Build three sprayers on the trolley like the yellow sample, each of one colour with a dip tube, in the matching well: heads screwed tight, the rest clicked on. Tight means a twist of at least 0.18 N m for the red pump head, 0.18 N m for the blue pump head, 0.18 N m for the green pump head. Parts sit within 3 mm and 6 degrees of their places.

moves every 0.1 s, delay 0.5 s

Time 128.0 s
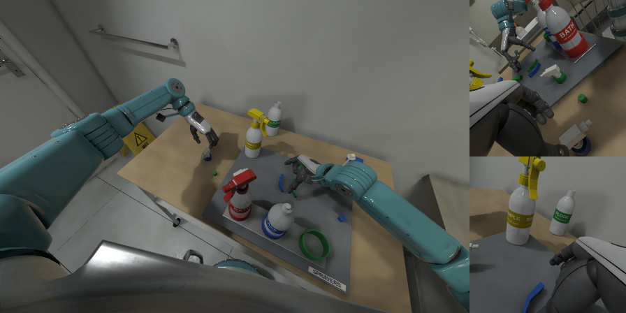C552 R548624324460591507515499599071t515488623i515604624m506543574e609589239 L468619362500600500409500542045t515483624i521424625m504423625e419563312

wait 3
R501506500499501499500t500510501i500494501 L500506500t500494500i500505500m500505500
R501513500 L500513499
R500521500t500509501i500495501 L501521499501500500500m500505500
R500525501t500507500i500500499 L501525499t500496500i500504500m500505500
R500523500t500507500 L500523500t500496500i500504500m500505500
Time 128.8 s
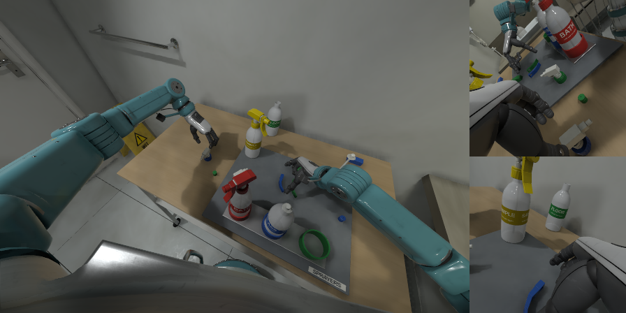C552 R548626325459591508520500598071t515488623i515604624m506543574e607591238 L468619362500600500409500542045t515483624i521424625m504423625e419563312

R500516500t500507500i500504498 L499517500i500504500m500505500
R500508500t500507500i500504498 L500509500t499496500i500504500m500505500
Rt500506500i500504498 Lt499496500i500504500m500505500
Rt500504501i500505499 Lt500496500i500504500m500505500
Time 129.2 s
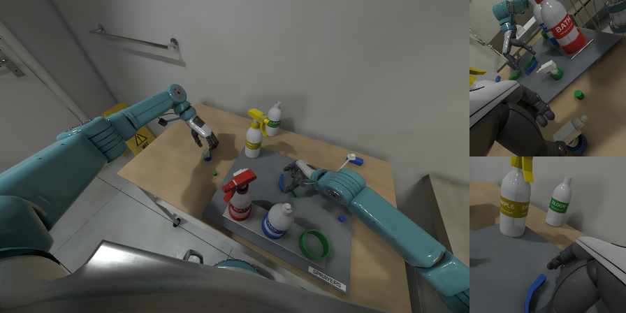C552 R548632325460591508521501598056t515498624i515594627m506543574e606592238 L469626362500600500409500542035t516478624i521428625m504428625e421565312

Rt500507500i500499500m500500498 Lt500496500i500504500m500505500
Rt500510500i500493501m500500497 Lt500496500i500504500m500505500
Rt500511500i500493502m500500497 Lt500496500i500505500m500505500
Rt500512499i500491501m500500497 Lt500501500i500505500m500501500
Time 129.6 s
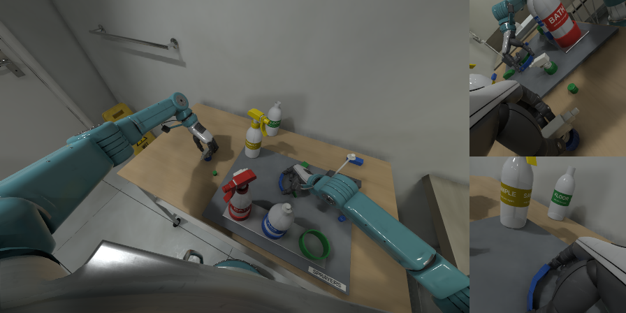C552 R548638325460591508520500598049t515505624i515594627m506543574e604594237 L468632362500600500409500542025t515474624i521433625m504434625e423568311

Rm500500497 Lt500498500i500501500m500501500
Rm500500497 Lt500493498i500502499m500502499
Rt500504500i500499499m500500497 Lt501487496i500504498m500503498
Rt500498501i500517497m500500506 Lt501486496i499506498m500504498
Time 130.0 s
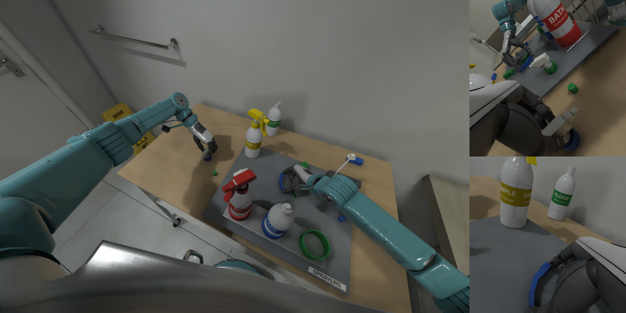C552 R548638325460591508520500598045t515509624i515594627m506543572e604594236 L468632362500600501409500542016t515470625i521438625m504440626e424568311

Rt500478501i500514497m500500504 L500498500t501488497m501505498
Rt500472501i500518497m500500506 L500495500i499508498m501506498
Rt500473499i500515496 L500490500
Rt500483497 L500485500
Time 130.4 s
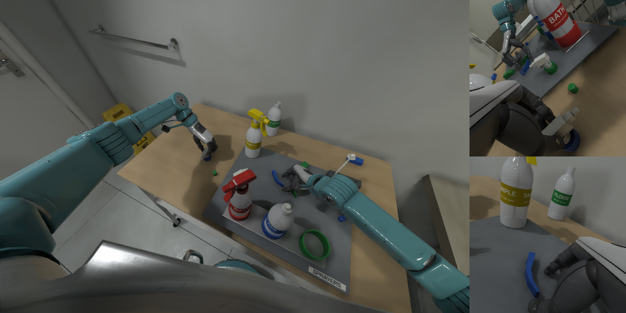C552 R548638325460591508520500598027t515520623i515582629m506543568e604595236 L468632362500600501409500542015t515469625i521439625m504440626e423568311

R500499500 L500484500
R500498500 L500487500
R500494500t500499500 L500492500
R500487500500500499500
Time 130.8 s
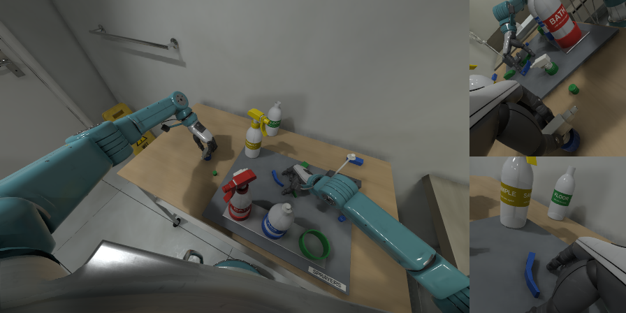C552 R548638325460591508520500598055t515499626i515595627m506543573e604594236 L468630362500600501409500542013t516468624i521439625m504440626e423568311

R500481500500500498500
R499477500499500496500e504493511
R498479500498500492500e501493516
R497485501497500488500
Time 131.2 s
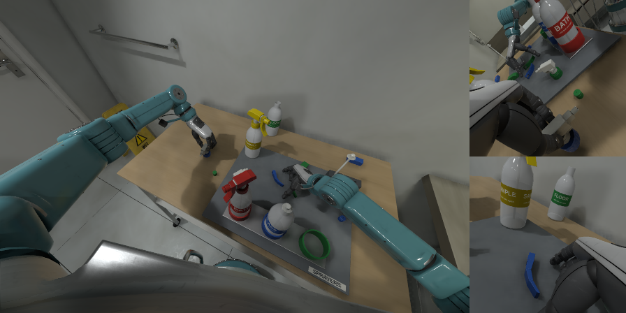C552 R548637325460591508520500598072t515488623i515605624m506543574e604594236 L468624362500600501409500542013t515468624i521440626m504441626e421566311

R497490501498500488500
R498495500498500490500
R499497500499500494500
R499499500499500497500
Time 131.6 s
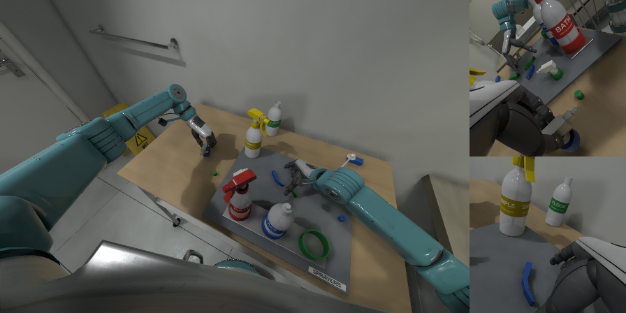C552 R548629325464593507521500598071t515488623i515605624m506543574e606593239 L468624362500600501409500542013t515468624i521440626m504441626e420565312

R500500500
hold
hold
R500500501500498500500
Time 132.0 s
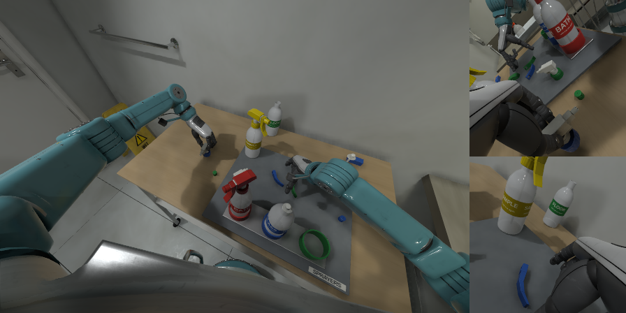C552 R548626325479598504521500598071t515488623i515605624m506543574e603592245 L468624362500600501409500542013t515468624i521440626m504441626e420565312

R499500502500495500500
R498500504500491500500
R497500505500487500500
R496500507500484500500
R496500507500483501500
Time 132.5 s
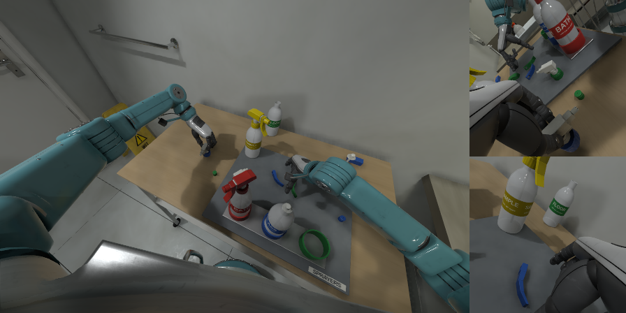C552 R548626325480598504521500598071t515488623i515605624m506543574e603592247 L468624362500600501409500542013t515468624i521440626m504441626e420565312

R496500507500482501500
R496500507500482500500
R496499507501484500500
R497499506501486500500
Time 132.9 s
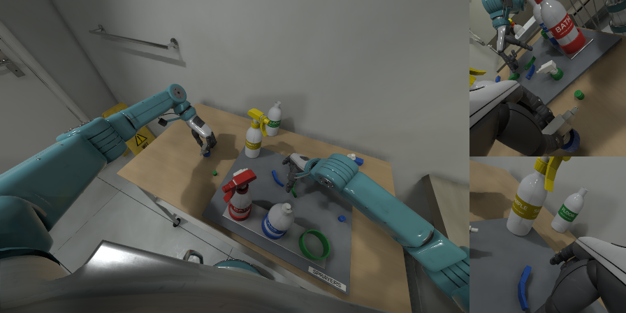C552 R547626327480598501506500600071t515488623i515605624m506543574e604590248 L468624362500600501409500542013t515468624i521440626m504441626e420565312

R498500504500489500500
R499500503500493500500
hold
hold
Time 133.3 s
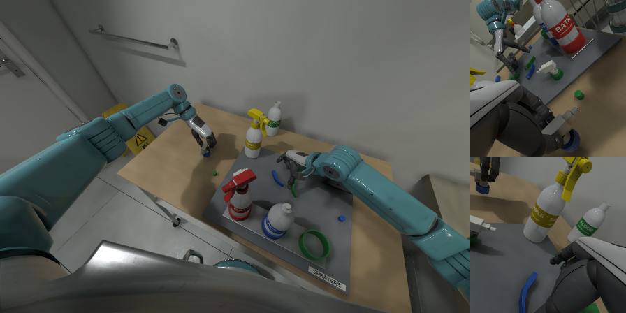C552 R545626329481598496481500598071t515488623i515605624m506543574e606586251 L468624362500600501409500542013t515468624i521440626m504441625e420565312

hold
R500506500499499501500t500504501i500495501
R499513500
R499521500i500495501
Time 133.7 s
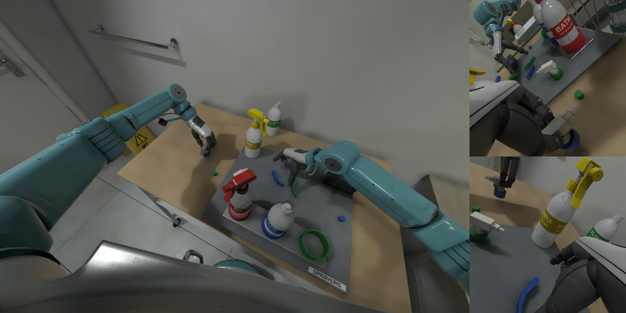C552 R544626331481598494467500594071t515488623i515605624m506543574e606584254 L468624362500600501409500542013t515468624i521440626m504441626e420565311

R500525500t500506501i500498500
R500523499t500506500i500501499
R500516500
R500509500t500504499
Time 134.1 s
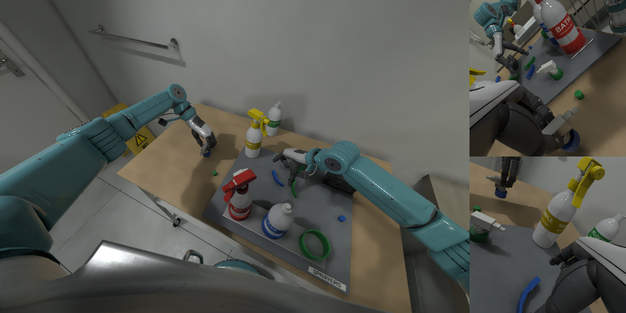C552 R544627331481598493466500594068t515490624i515602625m506543574e606584254 L468624362500600501409500542013t515468624i521440626m504441626e420565312

R500503500t500505500
Rt500506500i500507498
Rt500507500i500508498
hold
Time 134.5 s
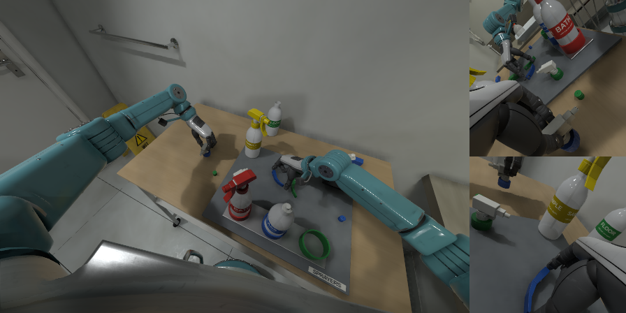C552 R544636331480598493466500594057t516497625i516593627m506543574e604587252 L468624362500600501409500542013t515468624i521440626m504441625e420565312

Rt500506500
Rt500506500
Rt500506500
Rt500505500
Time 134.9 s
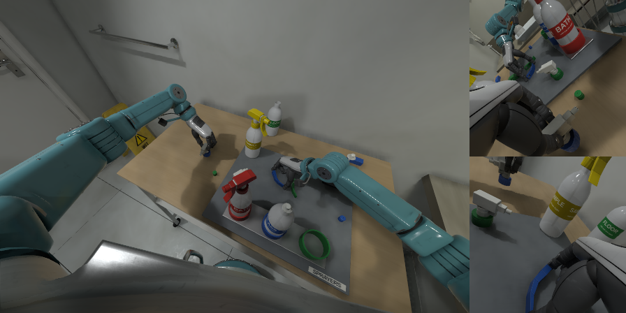C552 R544638331480598493466500594052t516502624i516594627m506543574e603588252 L468624362500600501409500542013t515468624i521440626m504441626e420565312

Rt500504500
hold
Rt499500500i499500500
Rt500504500i500495501m500500499
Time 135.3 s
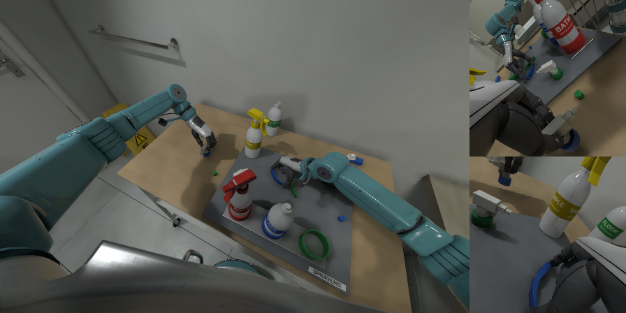C552 R544638331480598493466500594047t516509624i516600626m506543574e603588252 L468624362500600501409500542013t515468624i521440626m504441625e420565312

Rt500508499i500490502m500500497
Rt501511499i500489502
Rt501512499i500490502m500500497
R500498500t500508499i500493500m500500497 L501498500499499500500
R500494500t499495501i500508498m500500503 L502496500499497501500
R500494500t499498501i500507497 L502496500499497501500t500488496i500507497m500504498
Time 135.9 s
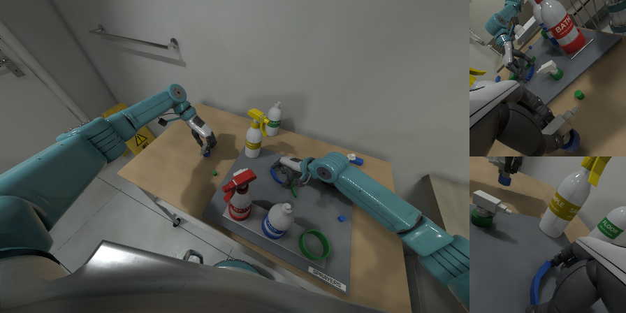C552 R544638331480598493466500594044t515513624i515600626m506543574e603588252 L468624362500600501409500542013t515468624i521440626m504441626e420565312

Ri500505498
Ri500498499
Rt500503500i500495500
R500500500i500494500 L500500500
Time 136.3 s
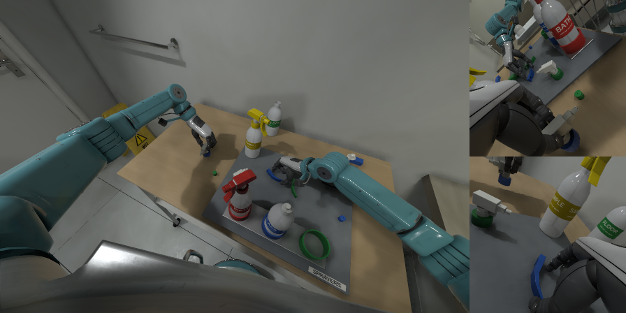C552 R544637331481598493466500594027t516524623i515588628m506543570e603588252 L469624362500600500409500542013t515468624i521440626m504441625e420565312

Ri500494500
Ri500494500
Rt500501500i500494500
Ri500494500
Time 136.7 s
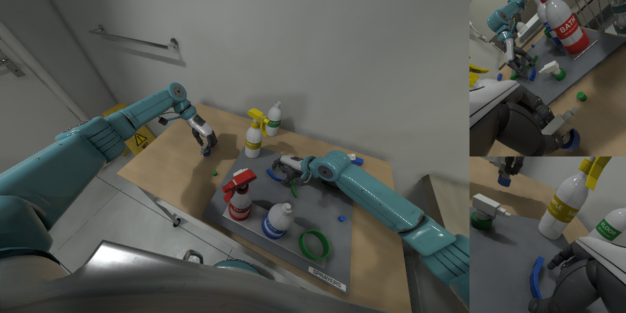C552 R544636331481598493466500594032t515522624i515593625m506543574e604587252 L469623362499600499408500539013t515468624i521440625m504440625e420565312

Rt500502500i500495500
Rt500502500i500495500
Rt500502500i500495500
Rt500503500i500495500
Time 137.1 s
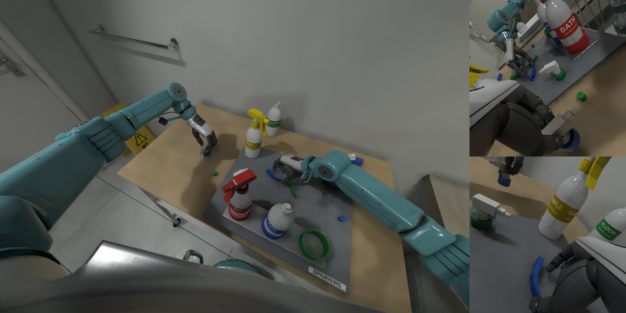C552 R544636331481598493466500594026t515524624i515586625m506543574e604587252 L469623362499600499408500539013t515468624i521440625m504440625e420565312

Ri500495500
Rt500503500i500495500
Rt500503500i500495500
Rt500503500i500496500
